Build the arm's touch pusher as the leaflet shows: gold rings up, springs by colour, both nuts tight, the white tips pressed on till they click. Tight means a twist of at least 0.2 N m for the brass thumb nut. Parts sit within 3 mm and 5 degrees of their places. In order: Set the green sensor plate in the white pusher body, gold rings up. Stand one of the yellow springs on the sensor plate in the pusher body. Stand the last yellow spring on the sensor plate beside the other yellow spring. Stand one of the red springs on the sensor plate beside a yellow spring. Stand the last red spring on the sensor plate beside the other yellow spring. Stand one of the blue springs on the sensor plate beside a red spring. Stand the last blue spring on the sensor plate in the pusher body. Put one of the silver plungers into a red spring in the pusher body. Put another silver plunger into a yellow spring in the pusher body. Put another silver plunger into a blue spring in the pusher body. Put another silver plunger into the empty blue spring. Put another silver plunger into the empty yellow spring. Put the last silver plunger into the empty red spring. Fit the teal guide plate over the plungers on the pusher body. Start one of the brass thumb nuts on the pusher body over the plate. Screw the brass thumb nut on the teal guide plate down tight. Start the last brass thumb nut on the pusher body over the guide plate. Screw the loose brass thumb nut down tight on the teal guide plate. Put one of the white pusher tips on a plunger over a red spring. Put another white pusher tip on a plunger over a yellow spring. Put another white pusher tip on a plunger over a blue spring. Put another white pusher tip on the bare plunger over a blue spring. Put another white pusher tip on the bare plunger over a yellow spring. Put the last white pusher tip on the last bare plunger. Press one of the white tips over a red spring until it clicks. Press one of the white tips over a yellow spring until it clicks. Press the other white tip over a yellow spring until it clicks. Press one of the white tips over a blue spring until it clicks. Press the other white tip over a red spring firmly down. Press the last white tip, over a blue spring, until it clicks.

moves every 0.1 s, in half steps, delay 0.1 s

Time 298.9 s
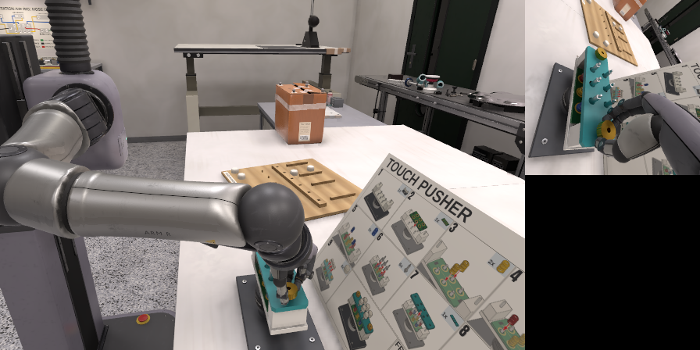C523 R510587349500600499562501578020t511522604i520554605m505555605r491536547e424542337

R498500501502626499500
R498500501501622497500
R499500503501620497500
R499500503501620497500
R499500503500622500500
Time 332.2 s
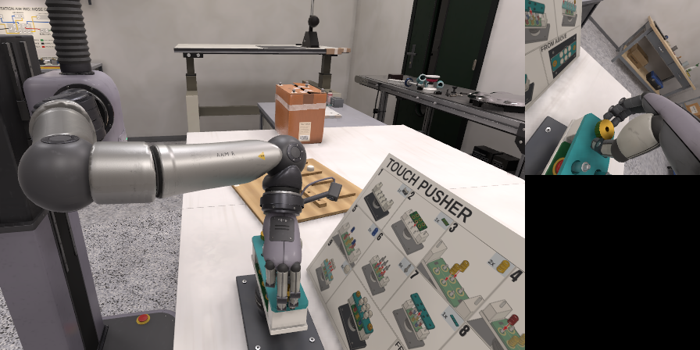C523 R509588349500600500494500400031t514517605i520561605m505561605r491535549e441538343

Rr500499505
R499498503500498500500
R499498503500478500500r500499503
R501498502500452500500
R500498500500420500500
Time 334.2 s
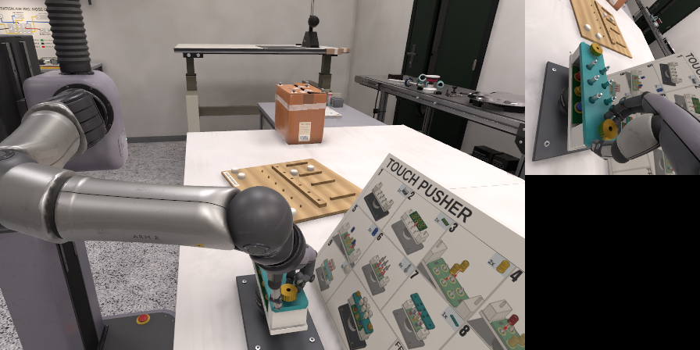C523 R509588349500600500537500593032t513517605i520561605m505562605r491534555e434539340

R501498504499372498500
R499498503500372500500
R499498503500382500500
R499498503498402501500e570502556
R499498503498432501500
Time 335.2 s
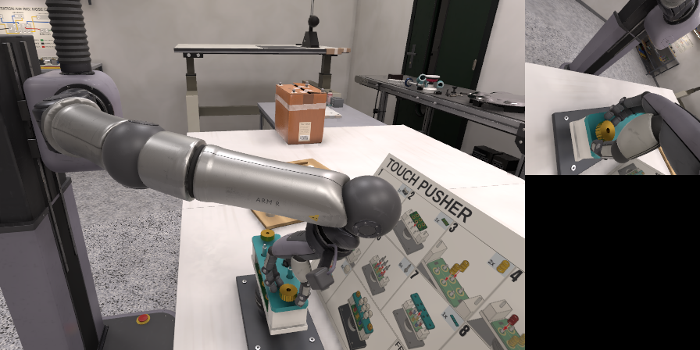C523 R510587349501600501427500569032t513517605i520561605m505562605r491534555e459536356

hold
Rt500506500i500496500m500496500
R498500501
Ri500496500m501496500
Rt500500499i500496500m501496500
Rt500503499i499500500m501500500
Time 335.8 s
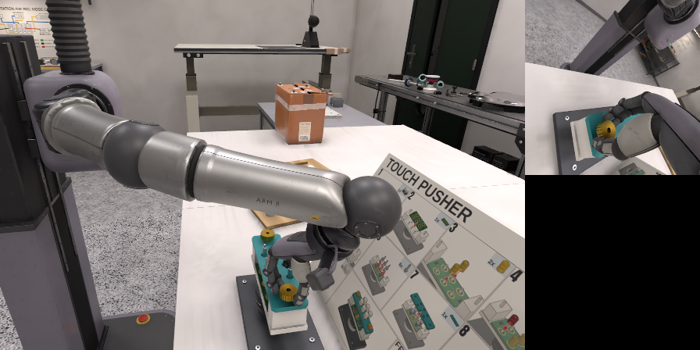C523 R510588349500600501427500569024t513520604i520556605m506557605r491534555e459537356

Rt500509498i499498499m500498499r500500499
Rt501516496i499495498m499496498r500500497
Rt501516496i500494498m499495498
Rm500494498
Rr500500498
R497498503500514500500i499495499r500500498
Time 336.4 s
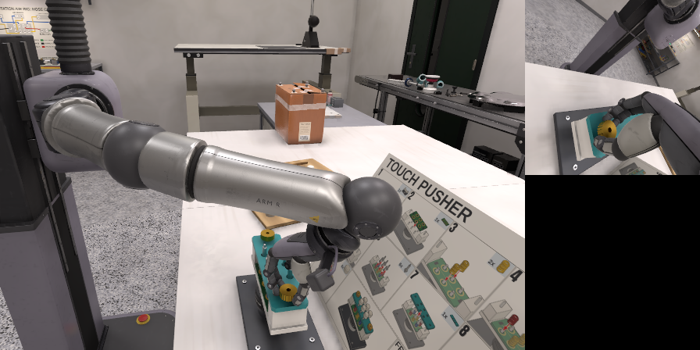C523 R510588349500600501427500569020t513523604i520555604m506556604r491534552e459537356

R497498503500536500500r500500498
R497498503500568500500t501515496r500501498
R497498503500596500500t501512497i499496499m499496499r500501498
R499498503500616500500t501510497i499497499m499497499r500501498
R499498503502624499500t502511497m500496499r500501498
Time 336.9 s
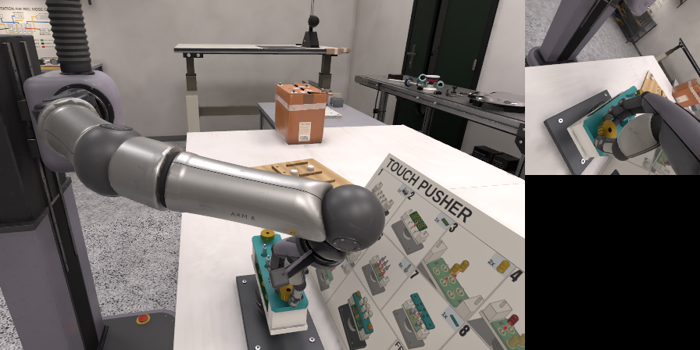C523 R510588349500600499474501596020t512523604i520556605m505557605r491535548e448537347

R499498503502628499500t502512497i499496499m500495498
R499498503502628499500t502513497i499494499m500494498r500501499
R499498503502628499500t501514496m500493498
R501498502502628499500t501513496e393526474
R501498502502626499500i499493498
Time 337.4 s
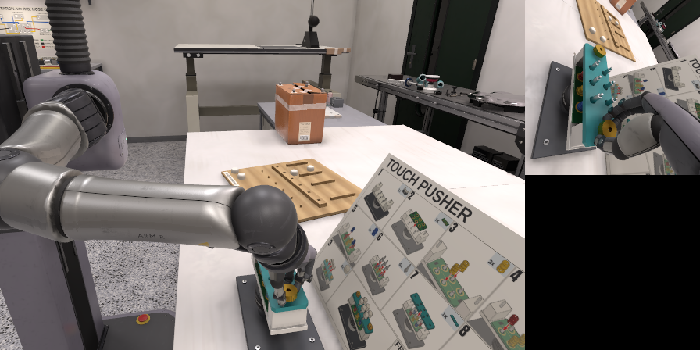C523 R509588349500600499566501575020t513524604i520556605m506557605r491536547e423542337

R500498500502622499500
R500498500501618497500
R500498500501616497500
R500500500502618499500
R500500500500622500500
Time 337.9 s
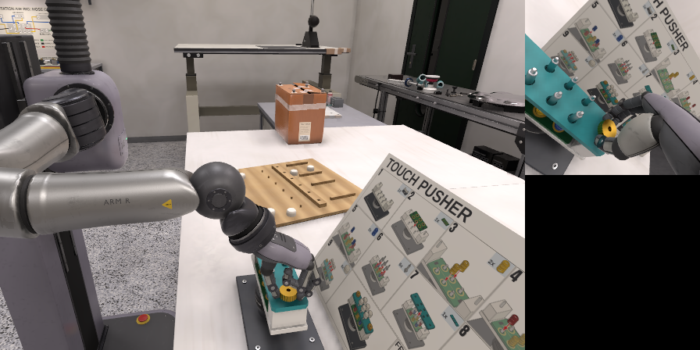C523 R509588349500600501600500492020t513524604i520557605m506558605r491536547e413543335

R499498498500626500500
R499498498500628500500
R499498498500630500500
R499498498498630501500
R497498499498624501500
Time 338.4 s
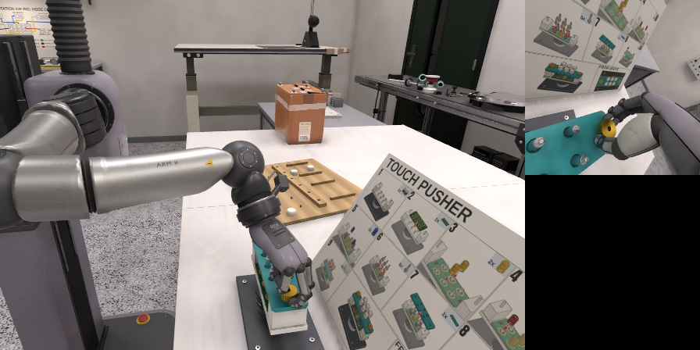C523 R510588349500600501549501413020t514523604i520556605m506557605r491536547e428540338

R496498499498606501500
R496498499498582501500
R496498499498550501500
hold
hold
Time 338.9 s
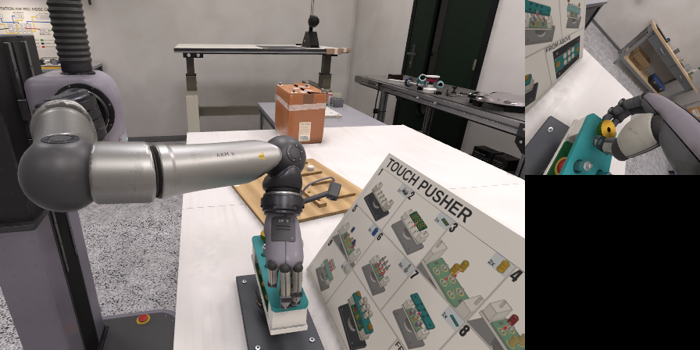C523 R510588349501600500494500400020t514523604i520555605m506556605r491536547e441538343

hold
Ri499495499m499495498
Rt500507498i500497499m500498499
Rt500499500i500501500m501500500
Rt500498500i500502500m500502500
Rt500498500i500503500m500503500
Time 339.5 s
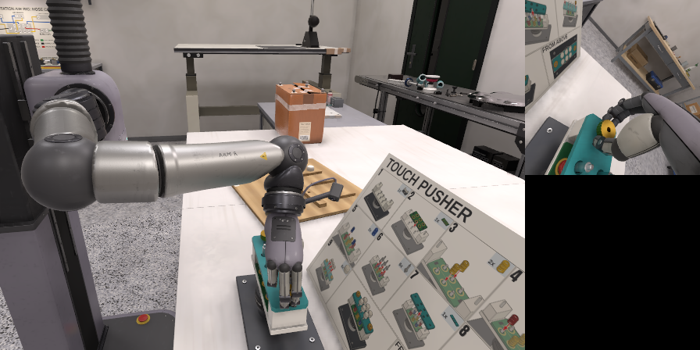C523 R510588349500600500493500400023t514521604i520556605m506556605r491536547e441538343

Rt499498500i500504500m500504500
Ri500502500
hold
hold
Rt500499500i500501500r500499503
Rt499499500m499501500r500498505
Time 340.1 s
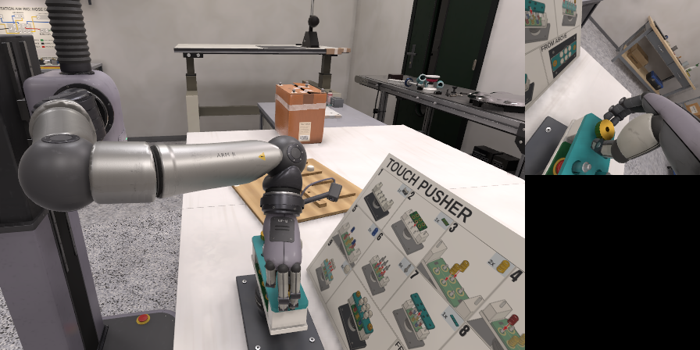C523 R509588349500600500494500400029t514518604i520560605m506561605r491536547e441538343

R499498503500484500500i500502500r500498506
R499498503500460500500r500499505
R498498501500430500500
R498498501500402500500r500500502
R498498501500384500500
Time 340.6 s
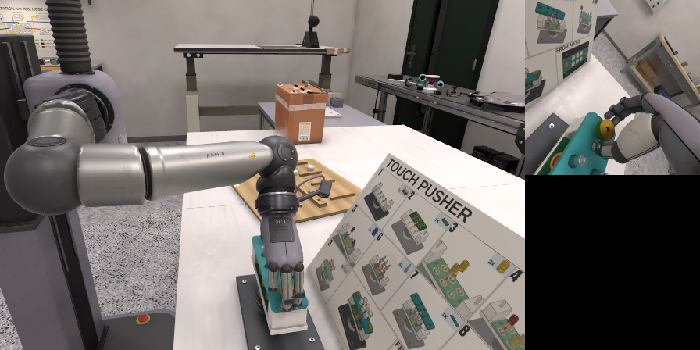C523 R510588349500600500523500403031t513518604i520562605m505561605r491534554e433539339

R499498503499374498500
R499498503499372498500e407516482
R499498503501372497500t500499500
R500498500501376497500
R500498500501380497500
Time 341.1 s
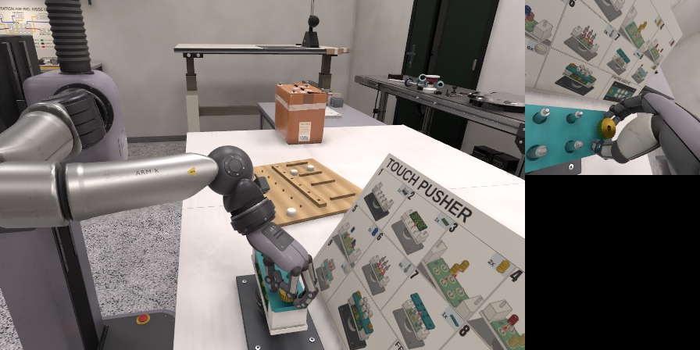C523 R509588349499600500596501473032t513517604i520562605m505561605r491534555e414543335

R502498499501382497500i500500501
R502498499501384497500m500500501
R503498501501382497500
R503498501499378498500
R501498504499374498500
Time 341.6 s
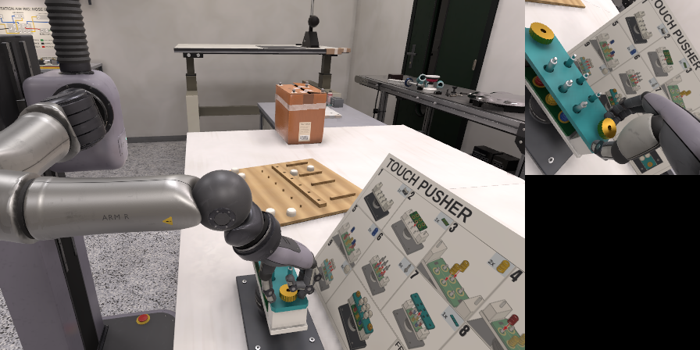C523 R509588349499600500586500552032t513517604i520562606m505561605r491534555e419543336

R501498504499372498500
R501498504501372497500m500501500
R501498502501372497500
R501498502499372498500
R499498504497372499500e618492565
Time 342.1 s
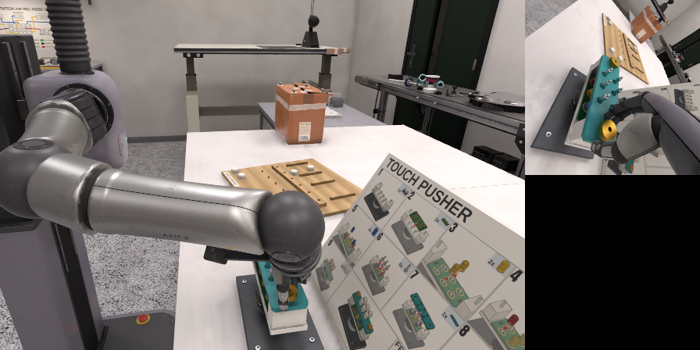C523 R509588349501600501504499600032t513517604i520562606m505562605r491534555e443537344

R499498504498378501500
R499498504499396503500
R499498503498420501500
R496498501498454501500
R496500501
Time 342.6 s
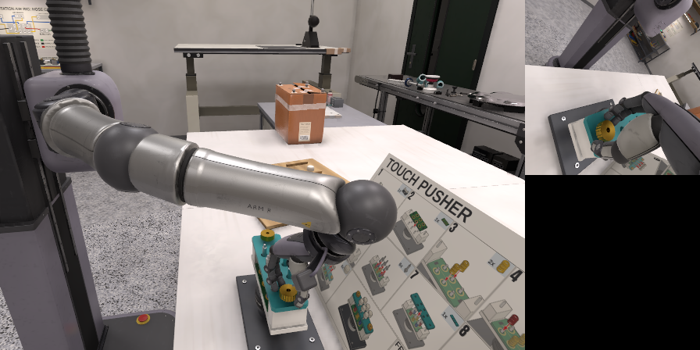C523 R510588349501600501431500572033t513517604i520562606m505562605r491534555e458537355

hold
hold
hold
Rt500505500i500493500m500495500
hold
Rm500495500
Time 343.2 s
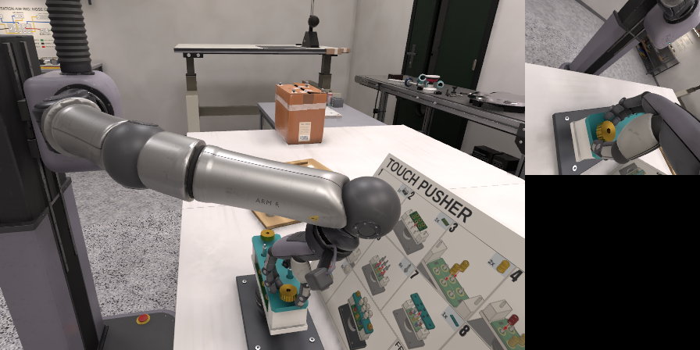C523 R510588349500600500428500569028t513519604i520559606m505560606r491534555e459537356

Rt499500500m500499500
Rt500505499i499497499m500498499
Rt501511497i499494498m500496498r500500498
Rt501514496i499492497m500494497
Rt501512497i499494498m500495498r500500498
Rt501513497i499493498m500494498r500500498
Rr500500498
R499498503500506500500r500500498
R499498503500528500500t501514496r500500498
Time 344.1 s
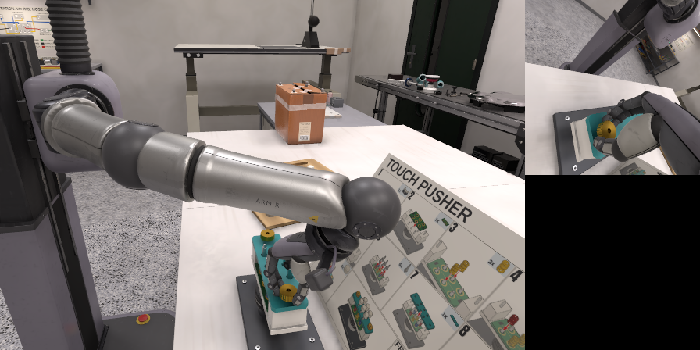C523 R510588349500600500428500569020t513522604i520554605m506556604r491534552e459537356

R499498503500556500500i499492498r500500498
R498498501500588500500r500501498
R498498501500612500500r500501498
R498498501502624499500
R498498501502628499500
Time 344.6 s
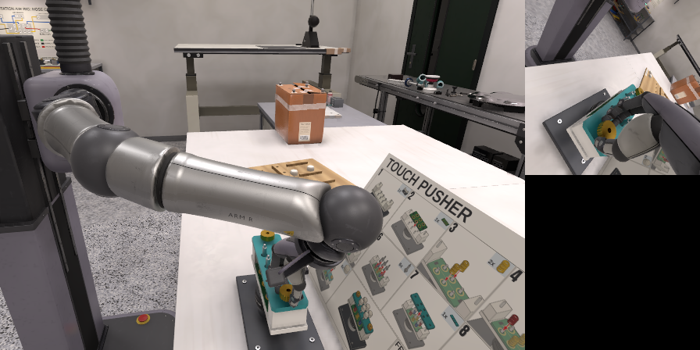C523 R510588349500600499477501597020t511523604i520554605m506556605r491535548e445537345

R498498501502628499500m499493498r500501499
R500500500502628499500
R500500500501628497500e390528471
R500500500499626498500
R500498500499624498500t504513497
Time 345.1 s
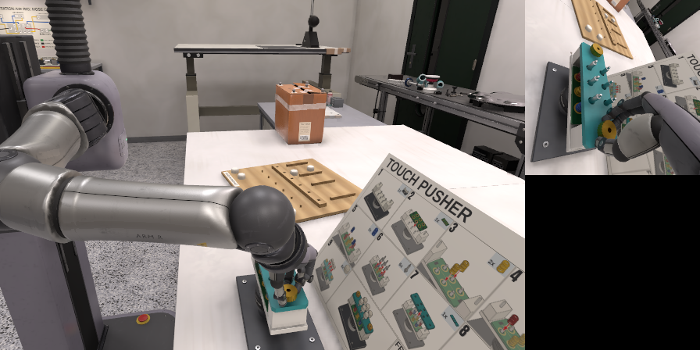C523 R509588349499600500569500572019t511523604i520554605m505556605r491536547e420543336

R499500498499620498500
R499500498501618497500
R497500499499616498500
R499500498500620500500
R499500498498624501500t507511497m500492497
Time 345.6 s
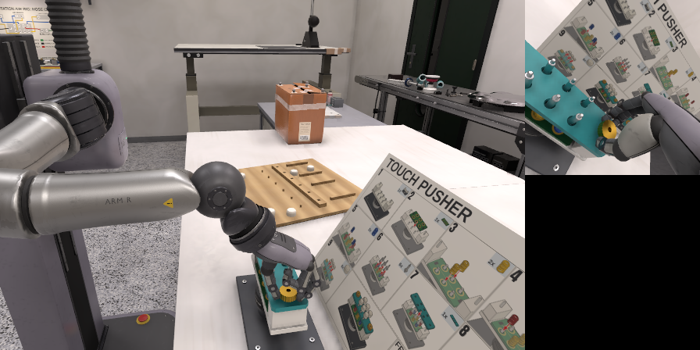C523 R510588350500600501599500489019t509524604i521554605m505557605r491536547e414543335

R499500496498628501500
R496500495498630501500
R495500491496632501500m499489496
R490500491497632503500t501509498i498496499m499491497e601484528
R489498493497616503500t498508497m499489496e591488530
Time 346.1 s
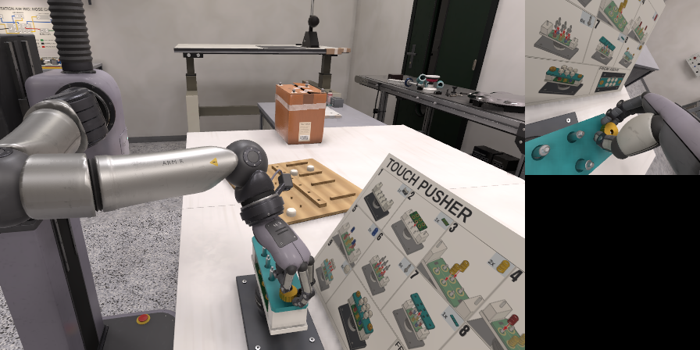C523 R511588350501600502547501412015t517526603i520550605m505558605r491536547e432539339

R487498494497594503500t498510497i499495499m499489497e571494528
R484498497497562503500t499509497i499498499m499490497e545496518
Rt499506499i500501500m500492498e522500507
Rt498505499i500501500
Rt498504499m500493498
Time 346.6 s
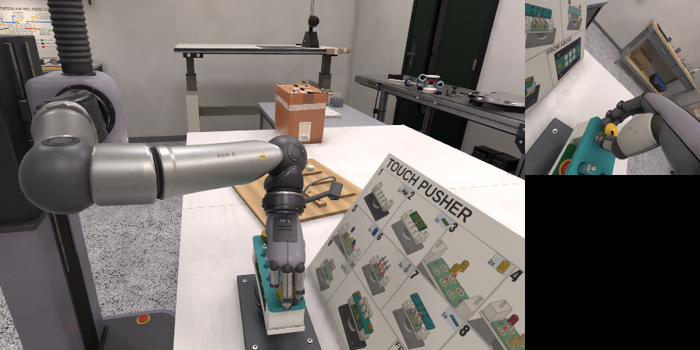C523 R511588349502600501495501400014t515526604i520549604m506557605r491536547e441539343

Rt497503499i500501500
Rt497501499i500502500m499494498
Rt498501500m499496499
Rt500501500i500499500m500498500
Rt501500500i500499500m500501500
Rt500499500i500501500m500502500
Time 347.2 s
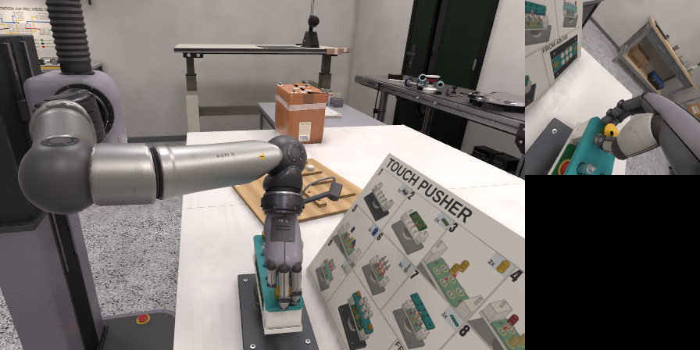C523 R510588349501600501494501400017t516525604i520551605m506559606r491536547e441539343

Rt500497500i500503500m500503500
Rt499496500i500504500m500504500
Rt499494500i500510500m500505499r500499503
Rt498495500m500501499r500498505
Ri500506501r500498505
Rr500499505
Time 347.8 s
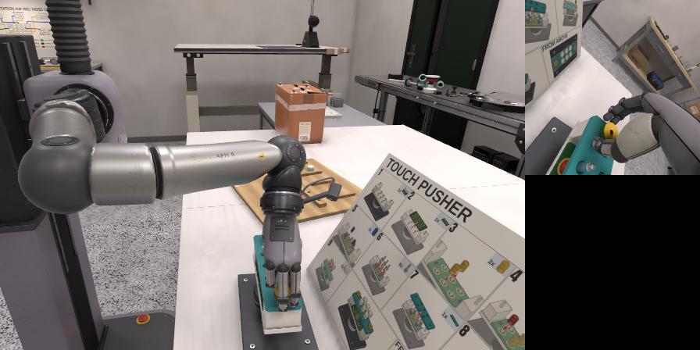C523 R509588349501600500494500400031t514518604i520561605m506563605r491534551e441539343

Rt499499500
hold
R500498500500498500500
R501498502500480500500
R498498501500456500500
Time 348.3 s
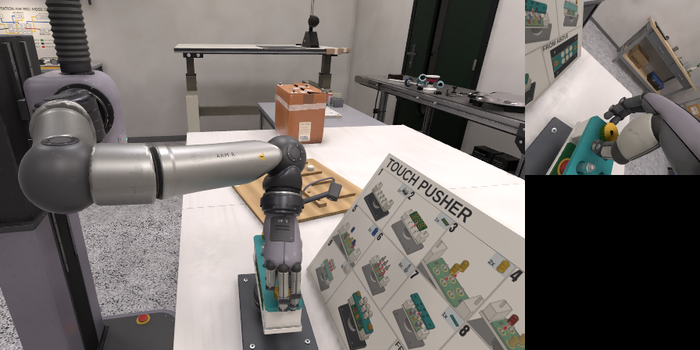C523 R510588349500600501497501400032t513517604i520562606m506562605r491534555e440539342

R498498501500426500500
R498498501500402500500
R499498503499388498500
R499498503499384498500
R499498503499382498500
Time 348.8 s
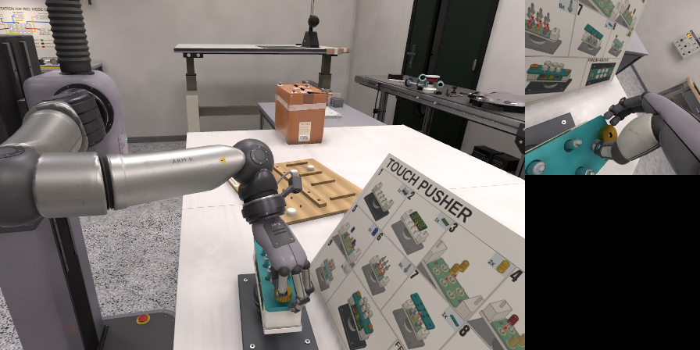C523 R510588349500600501565501424032t513517604i520562606m506562605r491534555e424541337

R499498503499382498500
R498498501499382498500
R500498500501382497500
R502498499501382497500t499501501m499500501
R502498499501384497500
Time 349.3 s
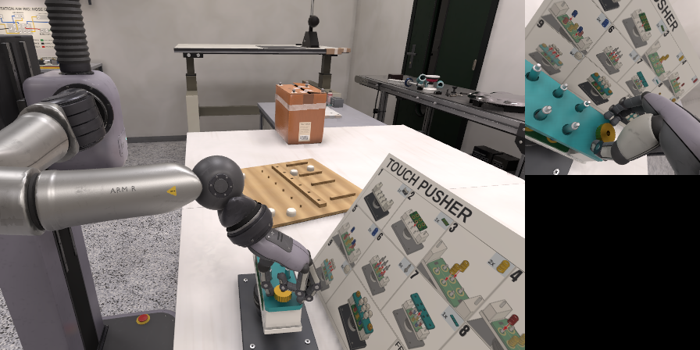C523 R509588349499600500600501505033t513516604i520562606m506562605r491534555e413544335

R502498499501398497500
R503498501501418497500
R503498501501448497500
R501498504500474500500t498502499
R501498502
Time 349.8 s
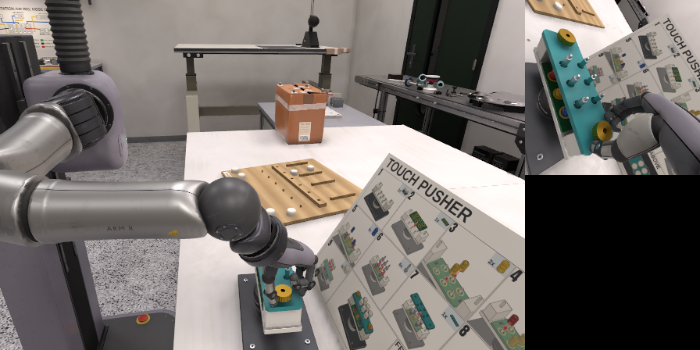C523 R509588349501600501582499558033t513516605i520562606m505562606r491534555e418543336

hold
hold
Rt500502500
hold
R501500504
hold
hold
Rt501502499
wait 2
Rt502503500
R499500503500502500500
R494498502500508500500
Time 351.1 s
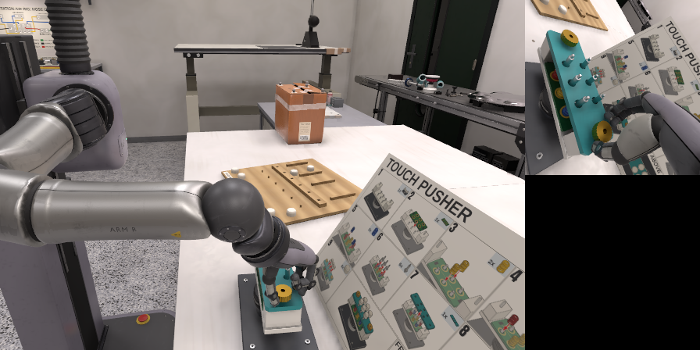C523 R510588349500600501581499558033t512516604i520562606m505562606r491534555e418543336

R492498503500510500500m501500500
R492498503500510500500m501500499
R492500503500508500500
R496500501t501502500
Rt501500500
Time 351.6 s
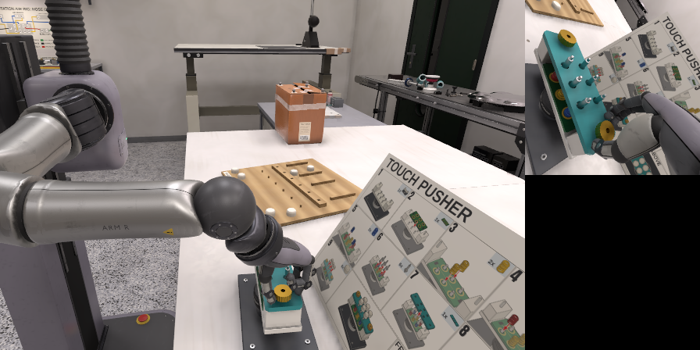C523 R508588349501600501585499553030t513519604i520562606m506562605r491534555e416544336

Rt499499500
Rt499498500
hold
R499498503t500504500i500494499m499493500
Rm499490500
Rt500504500i500494500m500496500
R499498503t500499500i500496500m500498500
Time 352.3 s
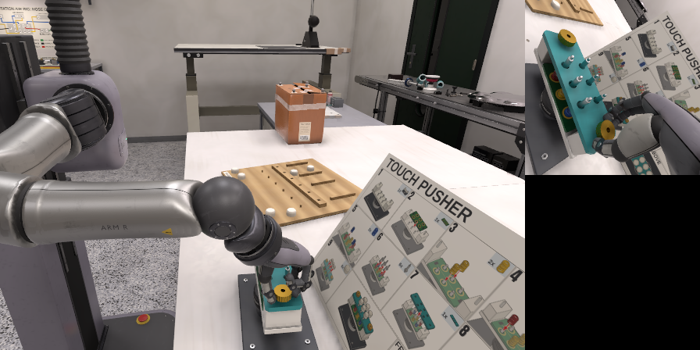C523 R508588349500600501585499553023t513520604i520556605m505556605r491534555e415544336

Ri500496500m500501500
Rt501512497i499496499m500494498
Rt502525491i498490496m500488495r500500498
Rt502528489i498488495m499486494
Rt502523492i498489496m499488495r500500497
R499498503t501523492m499487495
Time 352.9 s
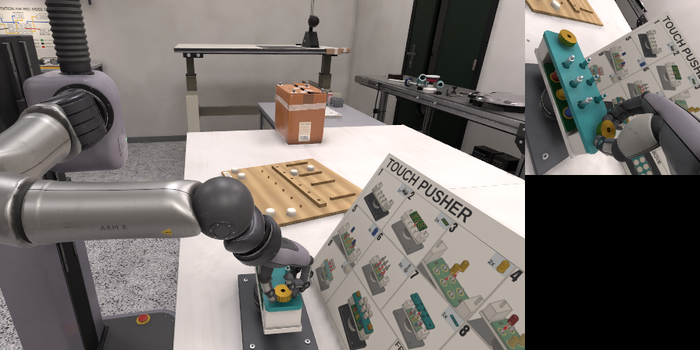C523 R508588349500600501585499552019t513523604i520554605m504554605r491534552e415544336

Rt501524492i498488496r500500498
R498498501t502525491r500500498
hold
Rt502525490i498487495m501487494r500501498
Rt502526490i498486495m501486494r500501498
Rr500501498
R499498503500512500500t502529488i498485495m500485493r500501498
R499498503500536500500t502532486i498484494m499483492
R497498503498564501500t502532485r500501499
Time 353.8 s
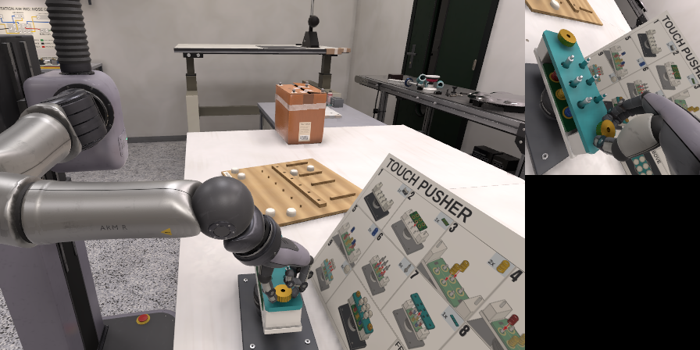C523 R508588349501600501587499549019t513523604i520554605m506555605r491535548e414544335

R497498503498590501500i497484494
R498498501500602500500t505530486i496485494
R500498500502596499500t508529488i496486495
R501496497501578497500t512527489i497488495
R499496496499548498500t515526490i497490496m499483493
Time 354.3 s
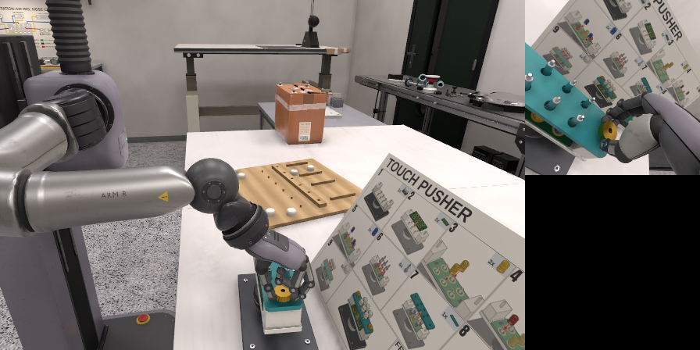C523 R508588350500600501599500485016t503525603i521551604m505556605r491536547e412543335

Rt517524491i497492497m499485494
Rt518522492i497493497
Rt519521493m500484493
Rt518521493
Rt509514496i498493498m500490496
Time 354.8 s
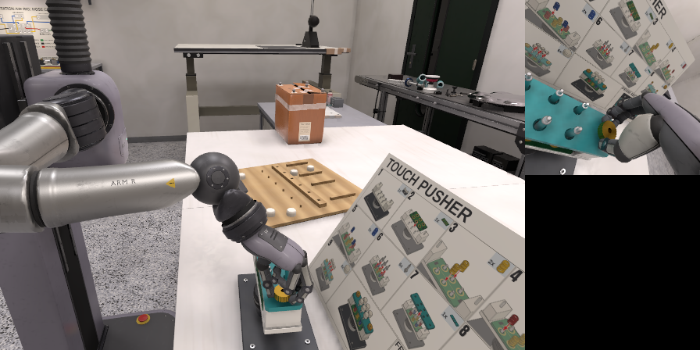C523 R508588349501600501596499471018t509524604i521554605m505556606r491536547e412543335

Rt499504499i499497499m500498499
Rt496500499i500500499m499501500
R497498499499502503500t497498500i500501500m499502500
Rt499497500i500503500m499503500
Rt501494500i500505500m500505500r500500501
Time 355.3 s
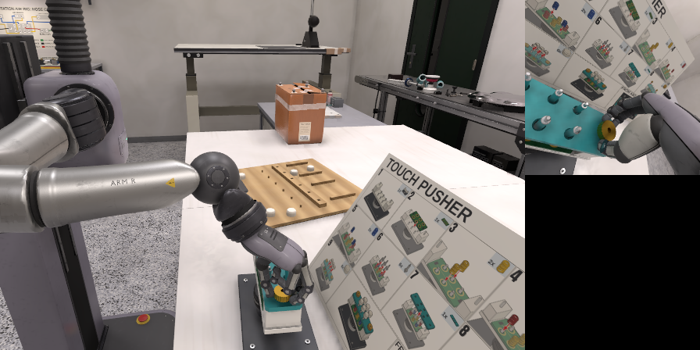C523 R508587349501600500595499470023t506522603i521556605m504558606r491536547e412543335

Rt504495500i499506500r500499504
Rt505497501i499505501m501502500r500498505
Rt504499501i499502501r500498506
Rt503500500m501499499
R501498502500494500500t502500500r500500503
